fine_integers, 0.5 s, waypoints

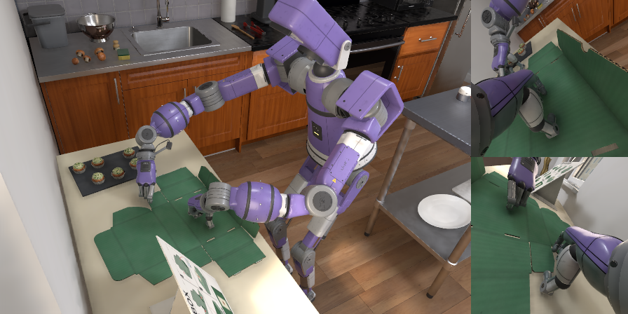R 643 -157 852, 9 17 -98, 44 88 19, 30, tips 15 16 107, 16 77 107, 6 44 74, -10 40 66. L 535 20 849, 2 0 -100, -9 100 0, 29, tips 15 -16 107, 16 -78 107, 6 -43 74, -10 -41 66. Base. Camera 947 782 1772, -46 -65 -60, -84 54 5
64331,-15710,85236,7013,30005,2807,2977,1485,1576,10694,1619,7738,10737,629,4367,7409,-996,4039,6583,53547,2002,84913,-1470,31209,-56,2908,1535,-1640,10685,1595,-7752,10741,611,-4345,7415,-1001,-4051,6602,0,0,0

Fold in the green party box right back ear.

64457,-15029,88132,6630,28389,7804,2793,1792,1777,10599,1615,7696,10712,631,4368,7418,-997,4038,6591,53297,2176,83409,-1565,31335,2,3252,1837,-1443,10784,1409,-7949,10944,613,-4347,7425,-1000,-4051,6611,15,-1,3
